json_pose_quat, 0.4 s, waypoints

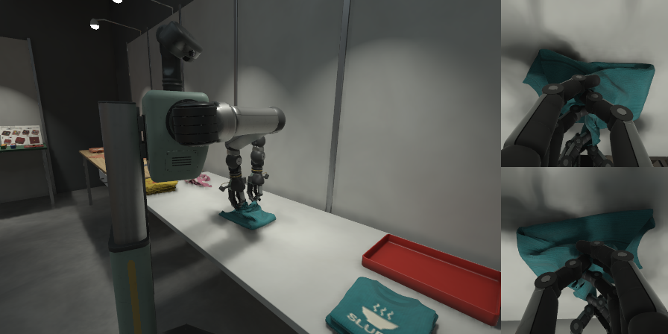R 371 172 86, 14 3 -99, -28 96 -1, 0, tips 0 -2 144, 23 -2 144, 0 16 148, -23 -2 145. L 483 216 85, -6 -3 -100, 27 -96 1, 0, tips 0 -1 143, 23 10 141, 0 -15 148, -23 8 141. Base. Camera -76 -869 533, 43 88 -22, 90 -44 1
{"right": {"position": [0.371, 0.172, 0.086], "rotation": [0.069, -0.141, 0.988, 0.004], "gripper": 0.000, "thumb": [0.000, -0.002, 0.144], "index": [0.023, -0.002, 0.144], "middle": [0.000, 0.016, 0.148], "ring": [-0.023, -0.002, 0.145]}, "left": {"position": [0.483, 0.216, 0.085], "rotation": [0.011, 0.990, 0.137, -0.033], "gripper": 0.000, "thumb": [0.000, -0.001, 0.143], "index": [0.023, 0.010, 0.141], "middle": [0.000, -0.015, 0.148], "ring": [-0.023, 0.008, 0.141]}, "base": [0.000, 0.000, 0.000]}

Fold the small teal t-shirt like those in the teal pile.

{"right": {"position": [0.367, 0.184, 0.073], "rotation": [0.064, -0.140, 0.988, 0.013], "thumb": [0.000, 0.005, 0.140], "index": [0.023, -0.001, 0.144], "middle": [0.000, 0.006, 0.145], "ring": [-0.023, -0.003, 0.144]}, "left": {"position": [0.478, 0.229, 0.073], "rotation": [0.007, 0.990, 0.137, -0.033], "thumb": [0.000, -0.017, 0.132], "index": [0.023, 0.011, 0.140], "middle": [0.000, 0.005, 0.141], "ring": [-0.023, 0.009, 0.141]}}
